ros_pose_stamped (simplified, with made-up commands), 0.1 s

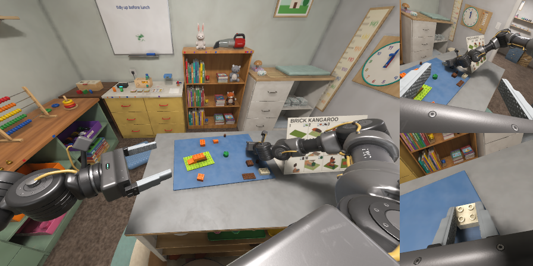R 567 -581 809, 74 -39 -55, -47 -88 0, 30. L 379 -21 1133, 14 -98 -13, -99 -15 7, 110. Base. Camera 129 -33 1408, 71 -30 -64, -39 -92 0
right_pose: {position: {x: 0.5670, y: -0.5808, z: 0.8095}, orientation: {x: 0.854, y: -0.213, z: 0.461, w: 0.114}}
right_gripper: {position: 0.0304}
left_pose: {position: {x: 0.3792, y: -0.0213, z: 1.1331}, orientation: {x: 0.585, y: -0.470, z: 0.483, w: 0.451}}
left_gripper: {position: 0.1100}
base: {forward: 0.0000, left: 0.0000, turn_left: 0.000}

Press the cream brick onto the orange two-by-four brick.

right_pose: {position: {x: 0.5670, y: -0.5786, z: 0.8135}, orientation: {x: 0.854, y: -0.213, z: 0.461, w: 0.114}}
right_gripper: {position: 0.0194}
left_pose: {position: {x: 0.3791, y: -0.0212, z: 1.1330}, orientation: {x: 0.585, y: -0.470, z: 0.483, w: 0.451}}
base: {forward: -0.0001, left: 0.0000, turn_left: 0.000}
